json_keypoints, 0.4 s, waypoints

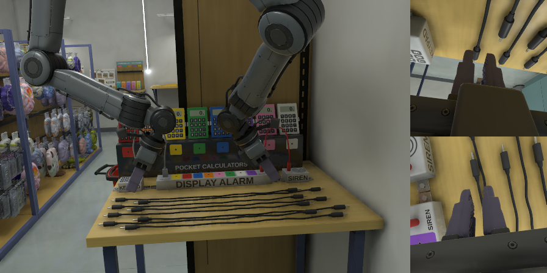R 437 -142 858, 46 -32 -83, -63 -78 -5, 16. L 115 100 848, -37 28 -88, -60 -80 0, 16. Base. Camera -306 -734 1185, 62 75 -22, 76 -65 -4
{"right": {"points": [381.5, -103.4, 957.0, 447.9, -127.8, 858.4, 425.6, -155.5, 856.7]}, "left": {"points": [159.8, 66.2, 954.3, 104.7, 85.7, 848.0, 126.0, 114.3, 848.2]}, "base": [0.0, 0.0, 0.000]}

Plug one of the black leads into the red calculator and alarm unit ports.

{"right": {"points": [388.9, -107.6, 945.9, 457.4, -135.7, 849.9, 436.6, -164.6, 850.0]}, "left": {"points": [159.5, 66.0, 954.6, 104.3, 85.3, 848.3, 125.6, 113.9, 848.5]}, "base": [0.1, 0.1, 0.000]}
